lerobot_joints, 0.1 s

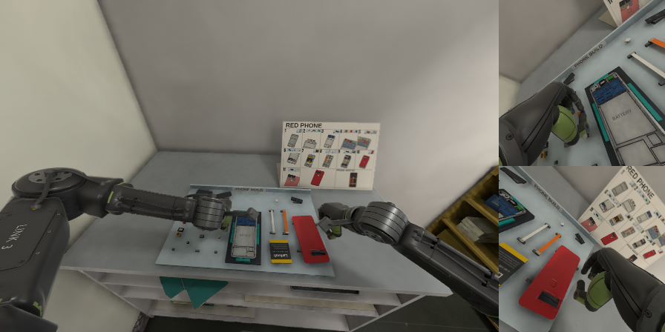R joints 34 56 -40 131 40 -82 48, 425 -214 71, 1 1 -100, 99 14 1, 5, tips 17 33 106, 18 61 108, 6 44 75, -10 40 66, -21 39 60. L joints 87 37 -107 123 41 -80 99, 441 109 43, -1 1 -100, -100 -7 0, 0, tips 18 -35 106, 19 -55 108, 7 -43 69, -10 -41 61, -21 -40 55. Torso joints 376. Base. Camera 109 5 558, 79 6 -61, 7 -100 0
{"right_j1.pos": 34.3, "right_j2.pos": 56.3, "right_j3.pos": -40.1, "right_j4.pos": 131.1, "right_j5.pos": 40.1, "right_j6.pos": -81.8, "right_j7.pos": 48.2, "right_grip.pos": 5, "right_thumb_x.pos": 17.5, "right_thumb_y.pos": 32.7, "right_thumb_z.pos": 106.0, "right_index_x.pos": 18.1, "right_index_y.pos": 61.4, "right_index_z.pos": 107.8, "right_middle_x.pos": 6.3, "right_middle_y.pos": 43.7, "right_middle_z.pos": 74.5, "right_ring_x.pos": -9.8, "right_ring_y.pos": 40.1, "right_ring_z.pos": 66.3, "right_little_x.pos": -21.3, "right_little_y.pos": 38.7, "right_little_z.pos": 59.7, "left_j1.pos": 87.4, "left_j2.pos": 37.5, "left_j3.pos": -106.9, "left_j4.pos": 123.0, "left_j5.pos": 40.5, "left_j6.pos": -80.0, "left_j7.pos": 99.5, "left_grip.pos": 0, "left_thumb_x.pos": 17.7, "left_thumb_y.pos": -34.9, "left_thumb_z.pos": 106.1, "left_index_x.pos": 18.9, "left_index_y.pos": -54.8, "left_index_z.pos": 107.8, "left_middle_x.pos": 6.7, "left_middle_y.pos": -43.4, "left_middle_z.pos": 68.5, "left_ring_x.pos": -10.2, "left_ring_y.pos": -41.0, "left_ring_z.pos": 61.1, "left_little_x.pos": -21.3, "left_little_y.pos": -40.3, "left_little_z.pos": 55.4, "t1.pos": 375.6, "forward.pos": 0.0, "left.pos": 0.0, "turn_left.pos": 0.0}

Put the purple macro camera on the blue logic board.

{"right_j1.pos": 33.6, "right_j2.pos": 56.3, "right_j3.pos": -40.4, "right_j4.pos": 130.9, "right_j5.pos": 39.4, "right_j6.pos": -81.2, "right_j7.pos": 48.2, "right_grip.pos": 5, "right_thumb_x.pos": 17.5, "right_thumb_y.pos": 32.6, "right_thumb_z.pos": 106.0, "right_index_x.pos": 18.0, "right_index_y.pos": 61.6, "right_index_z.pos": 107.8, "right_middle_x.pos": 6.0, "right_middle_y.pos": 43.9, "right_middle_z.pos": 74.3, "right_ring_x.pos": -9.8, "right_ring_y.pos": 40.1, "right_ring_z.pos": 66.4, "right_little_x.pos": -21.5, "right_little_y.pos": 38.7, "right_little_z.pos": 59.3, "left_j1.pos": 86.5, "left_j2.pos": 30.0, "left_j3.pos": -105.7, "left_j4.pos": 115.8, "left_j5.pos": 41.8, "left_j6.pos": -78.8, "left_j7.pos": 98.8, "left_grip.pos": 0, "left_thumb_x.pos": 18.2, "left_thumb_y.pos": -37.6, "left_thumb_z.pos": 104.9, "left_index_x.pos": 19.1, "left_index_y.pos": -53.5, "left_index_z.pos": 106.7, "left_middle_x.pos": 6.7, "left_middle_y.pos": -43.5, "left_middle_z.pos": 68.9, "left_ring_x.pos": -10.4, "left_ring_y.pos": -41.3, "left_ring_z.pos": 60.9, "left_little_x.pos": -20.4, "left_little_y.pos": -39.5, "left_little_z.pos": 55.9, "t1.pos": 379.5, "forward.pos": 0.1, "left.pos": -0.1, "turn_left.pos": 0.0}
